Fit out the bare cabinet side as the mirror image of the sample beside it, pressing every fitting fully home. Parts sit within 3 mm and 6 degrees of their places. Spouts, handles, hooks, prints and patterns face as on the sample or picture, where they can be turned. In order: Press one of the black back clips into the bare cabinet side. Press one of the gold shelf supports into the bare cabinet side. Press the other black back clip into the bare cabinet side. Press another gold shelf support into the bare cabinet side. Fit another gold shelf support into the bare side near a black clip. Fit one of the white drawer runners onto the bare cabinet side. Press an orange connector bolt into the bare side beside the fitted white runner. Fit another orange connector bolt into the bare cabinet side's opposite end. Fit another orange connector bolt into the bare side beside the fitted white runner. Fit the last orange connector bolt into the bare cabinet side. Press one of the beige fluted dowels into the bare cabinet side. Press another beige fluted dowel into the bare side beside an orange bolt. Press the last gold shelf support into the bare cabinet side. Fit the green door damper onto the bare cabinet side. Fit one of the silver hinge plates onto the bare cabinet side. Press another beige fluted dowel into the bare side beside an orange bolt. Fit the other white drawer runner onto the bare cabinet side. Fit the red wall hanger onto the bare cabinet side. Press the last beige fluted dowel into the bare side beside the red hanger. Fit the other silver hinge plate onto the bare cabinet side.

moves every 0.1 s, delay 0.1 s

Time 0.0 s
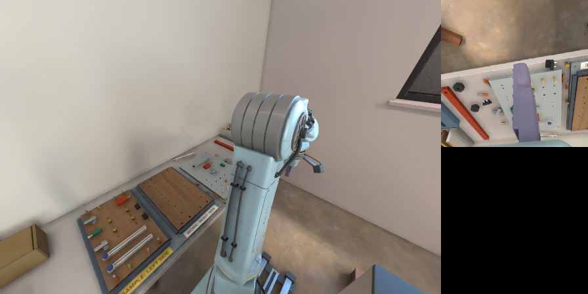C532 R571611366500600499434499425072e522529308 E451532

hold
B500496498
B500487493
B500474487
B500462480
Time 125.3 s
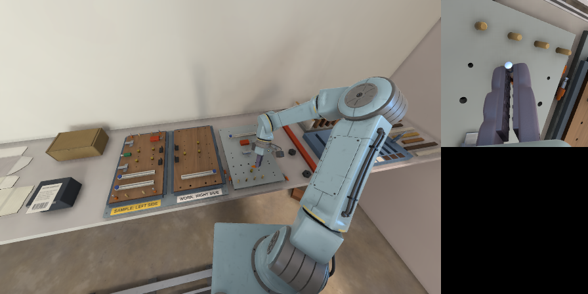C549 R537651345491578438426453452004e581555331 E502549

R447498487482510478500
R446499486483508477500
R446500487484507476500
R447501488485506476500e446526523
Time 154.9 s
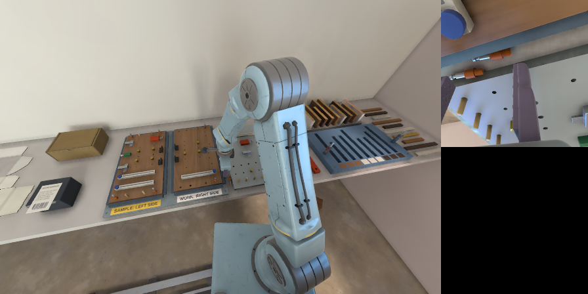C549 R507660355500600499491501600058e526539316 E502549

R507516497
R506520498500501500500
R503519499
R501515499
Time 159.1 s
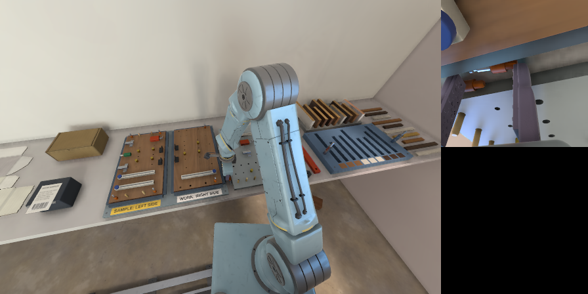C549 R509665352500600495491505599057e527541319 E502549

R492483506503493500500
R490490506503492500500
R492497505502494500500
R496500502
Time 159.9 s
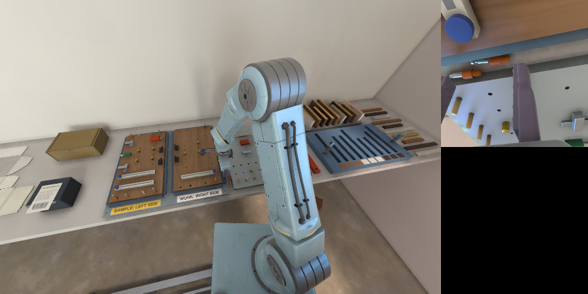C549 R506660354501600500481501598057e525539315 E502549

R503503499500501500491
R507507497
R508511497500501500500
R505514498
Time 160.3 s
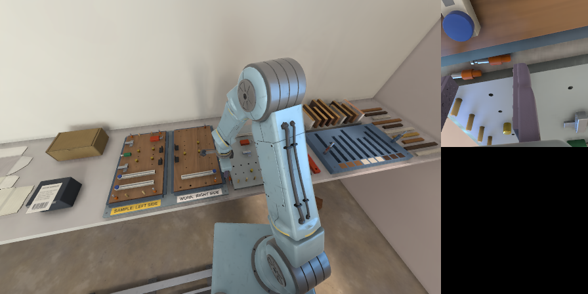C549 R508662353501600500482501598048e526540317 E502549

R503517499499501500500
R501517499
R500512500500500500500
R500508499
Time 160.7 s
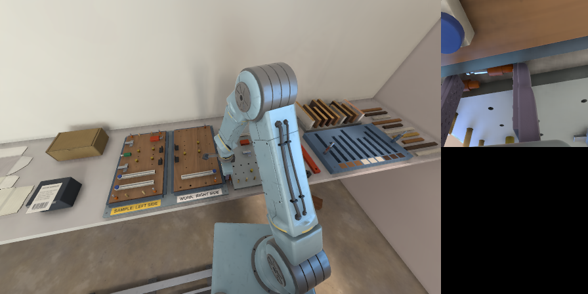C549 R509668353500600498483502598048e524544321 E502549

R500509499
R500509498502500500460
R500508498502500500460
R500508500503500500460
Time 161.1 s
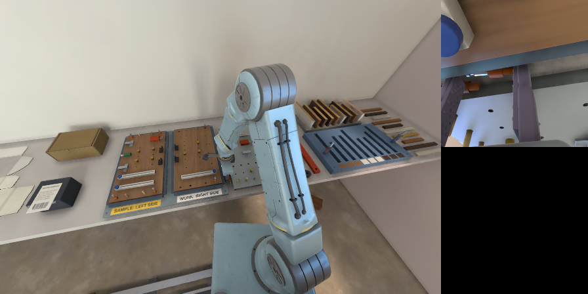C549 R509669352500600497482503598044e525544322 E502549

R499508503503500500460
R499508506504500500460
hold
hold
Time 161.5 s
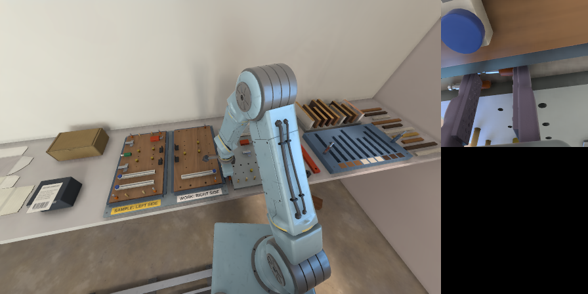C549 R509668351501600494482506598021e525544322 E502549

hold
hold
hold
hold
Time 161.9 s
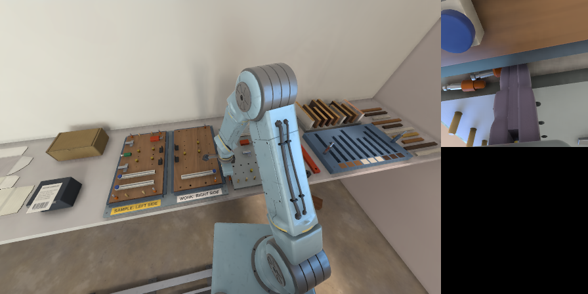C549 R509668352501600497482503598000e525543321 E502549

hold
R499509503502500500540
R499509503502500500540
R500509501501500500540
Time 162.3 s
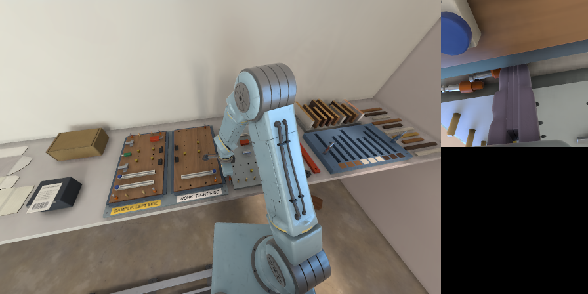C549 R508668353501600499482501598007e524543320 E502549

R500509497500500500540
R501509494499500500539
hold
hold
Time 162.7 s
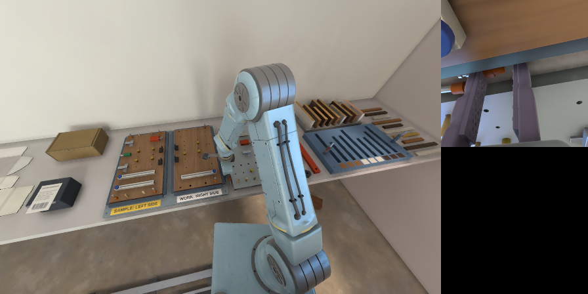C549 R509670352501600498482502598049e524545322 E502549

hold
hold
R499500501
R499500502
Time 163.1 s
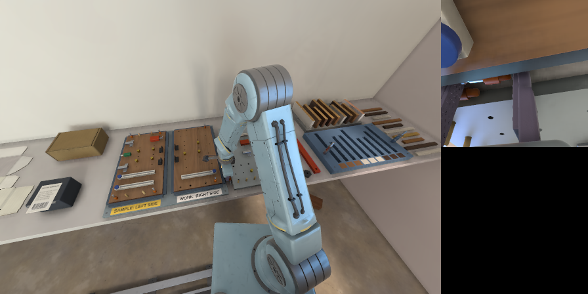C549 R509670353501600499482501598049e524545322 E502549

hold
hold
hold
R499492500
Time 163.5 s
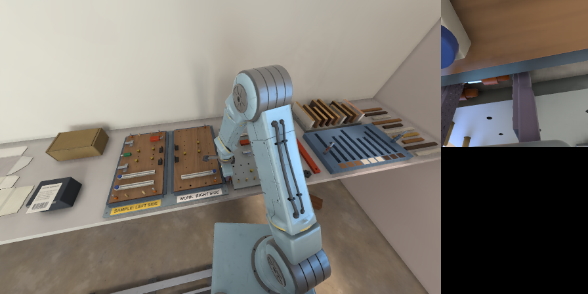C549 R509670353501600499482501598049e524545322 E502549

R499484500500501502509
R498480500499501509500
R497480501497500516500e544490501
R501485502496500519500e550496506
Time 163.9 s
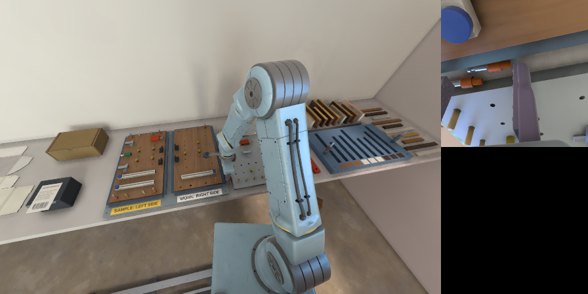C549 R508663353488599497482501598058e534541320 E502549

R501490503496500519500e552502510
R502494504497500519500e551507512
R502497503498500515500
R502499502498500510500
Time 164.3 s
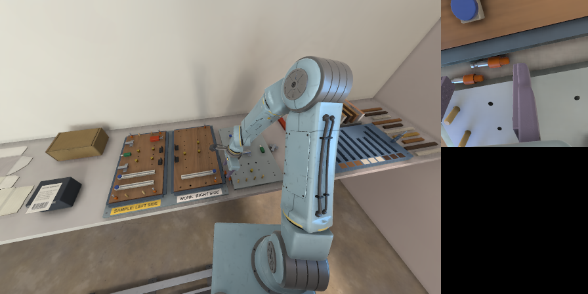C549 R508660354463593493483501598058e554542324 E502549

R501500501499500505500
R501500501500500502500
hold
hold
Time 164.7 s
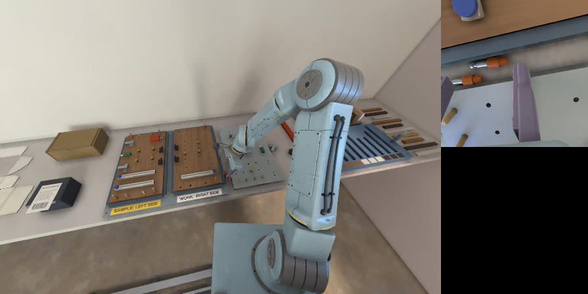C549 R509660355459591492482500598058e558544325 E502549

hold
hold
R500499500501497500500
R500497499503493500500
R500496498507484499500
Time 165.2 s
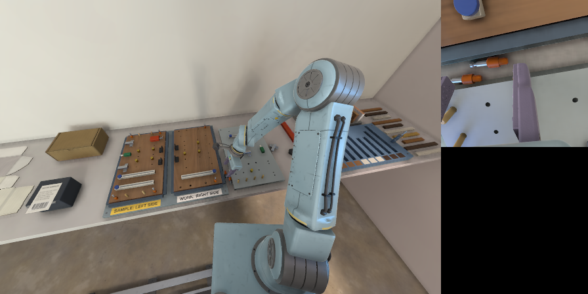C549 R509659354459591492478499597058e558543325 E502549

R501496497512474498500
R501496495514467497500
R502497494515464497500
R501498493514463497500
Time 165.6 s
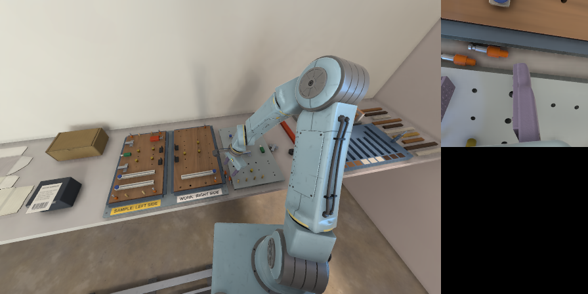C549 R509658352466594493436482575058e558541323 E502549

R501498493514462496500
R501499493513462496500
R501500492512461496500
R501500492511461496500
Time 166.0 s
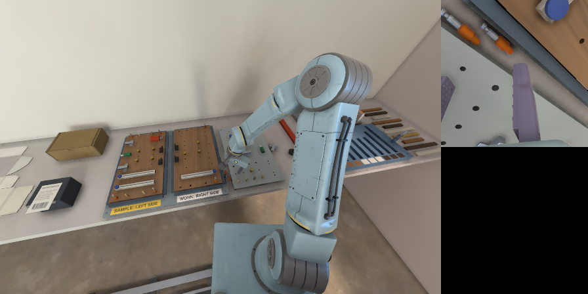C549 R510657349474596494406476523058e556539320 E502549

R501500492511461496500
R502500493510461496500
R502500493508461496500
R501501492507460496500e500500500
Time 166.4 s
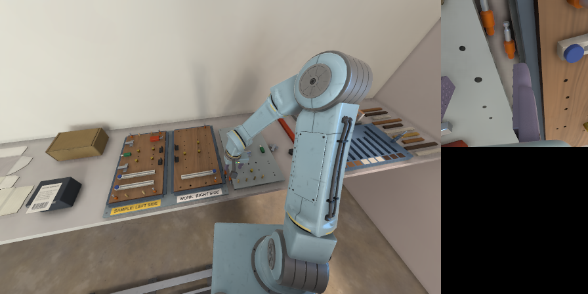C549 R511657346482598496409482462058e555538319 E502549

R502502492507460495500e500500501
R502502492507460495500
R501502492506460495500
R501502493504460495500
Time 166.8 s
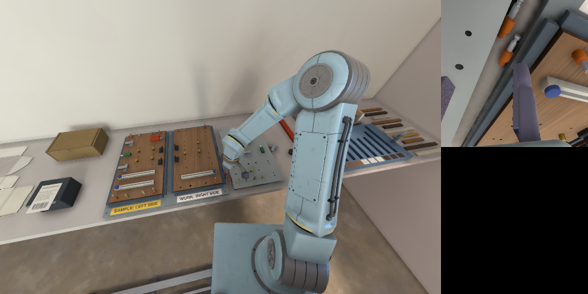C549 R511658343491600498448493415058e554538319 E502549

R502502493503461495500
R502503494503464496500
R501503494502469496500
R500504496501477497500
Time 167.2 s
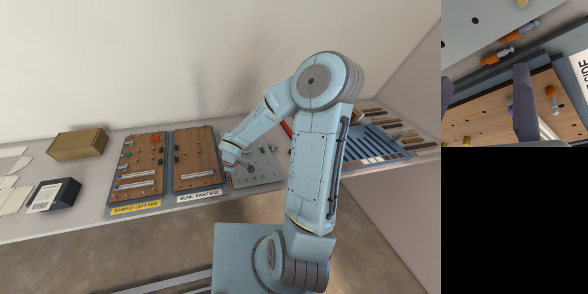C549 R512659340498600499500499400058e553539320 E502549

R500503498500487498500
R501502499500495499500
hold
R500500500
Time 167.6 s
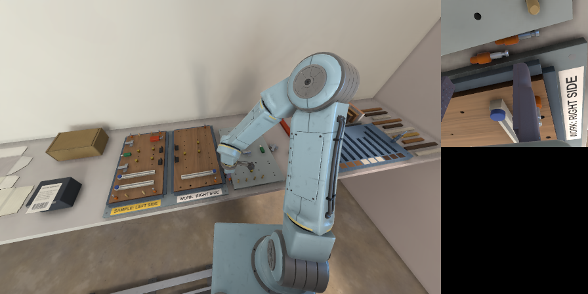C549 R512660339500600499512499401058e552540321 E502549

hold
R499501501500500500489
R497507503
R495514505
R495519504500500501500
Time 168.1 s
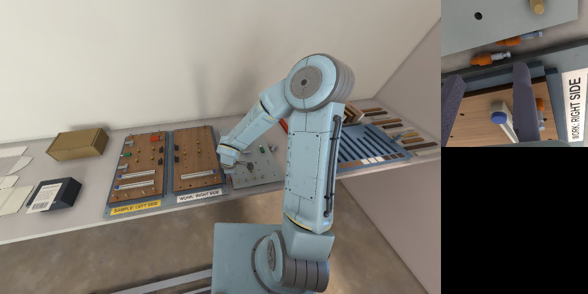C549 R511664341500600499513499401047e550542324 E502549

R497519502
R499515500
R499510500
R500509501
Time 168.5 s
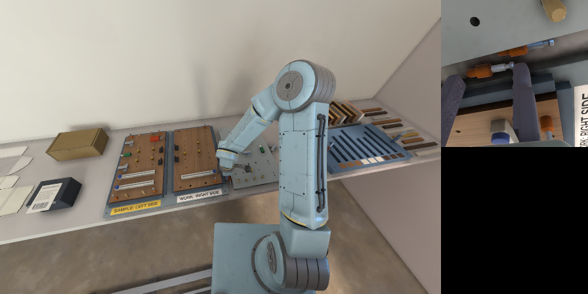C549 R510668341499600499513500401047e547545328 E502549

R500509501500500500460
R500509501500500499460
R500509501500500499460
R500509501500500500461
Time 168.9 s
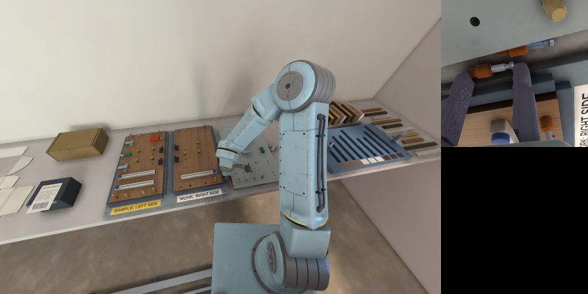C549 R510668341500600499512499401030e547545328 E502549

hold
hold
hold
hold
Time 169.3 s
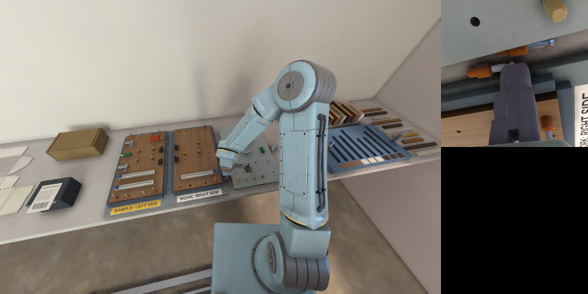C549 R510668341499600499513499401000e547545328 E502549

hold
hold
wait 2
R500509501500500499540
R500509501500500499540
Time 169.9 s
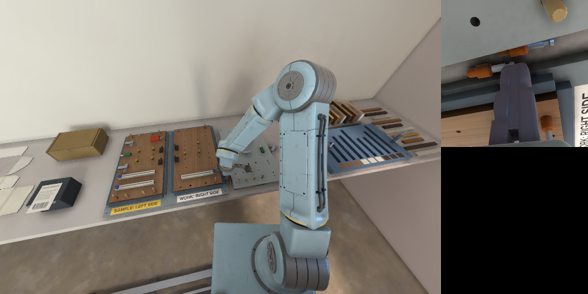C549 R510668341499600499513499401000e547545328 E502549

R500509501500500500540
R500509502500500500540
R499509506501500500540
R499509507500500499532
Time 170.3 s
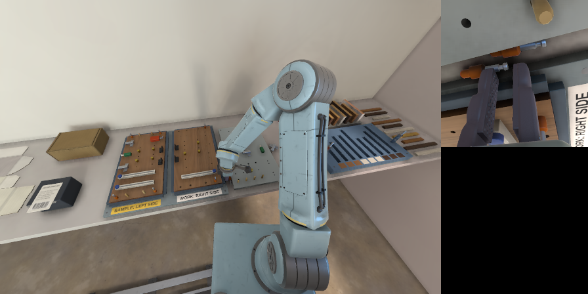C549 R510668340499600499513499401040e547545328 E502549

hold
hold
R500509505
R500509504
hold
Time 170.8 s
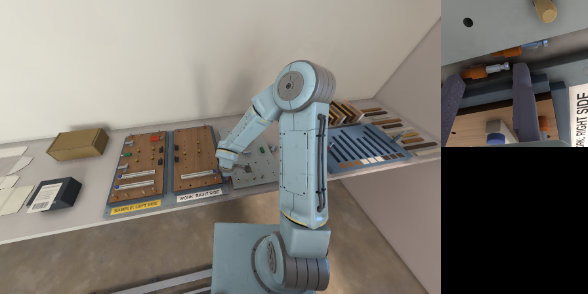C549 R510668340500600498513498401047e547545328 E502549

hold
R500502502
R500495500500500500500
R502485496
R505479491501501500500
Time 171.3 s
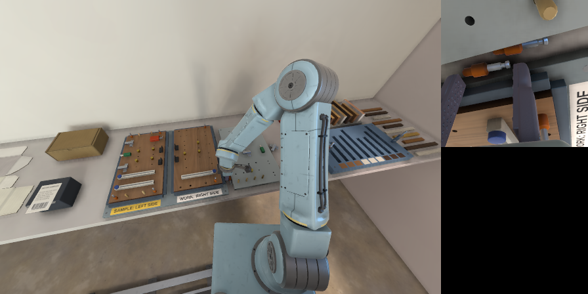C549 R510665339500600498513498401047e549543325 E502549

R508488486
R510500483
R508507487
R504508494
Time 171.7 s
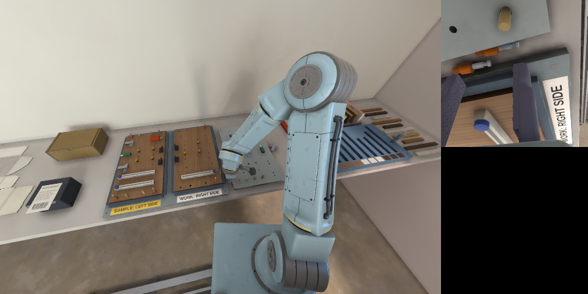C549 R514663333500600499512499401047e549539320 E502549

R501506498
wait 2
R500500500
R500501500
R500504500
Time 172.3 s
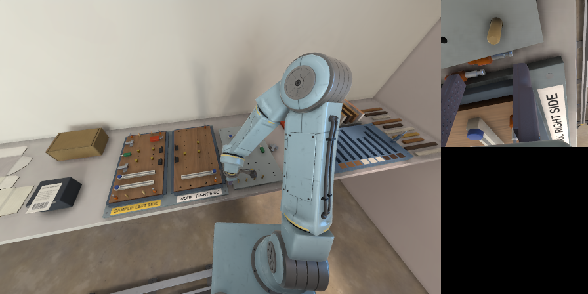C549 R514664333500600499512499401047e548540321 E502549

R500509500501501500500e495505506
R500511500e492506508
R501511500500500500500e491506507
R500509500
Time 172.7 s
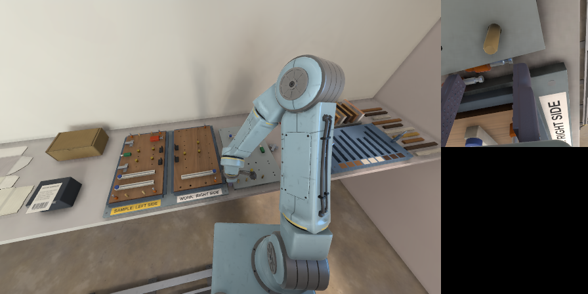C549 R515669333500600499512499401047e545542324 E502549

R500506501
R500503501
R500501501
hold
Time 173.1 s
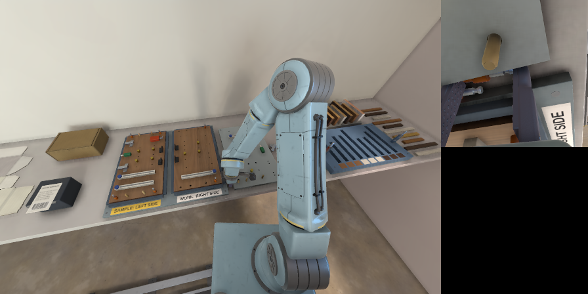C549 R514670333500600499512499401047e544543325 E502549

R500500501500500500460
R500500500500500500460
R500500500500500500460
R500500500500500500490
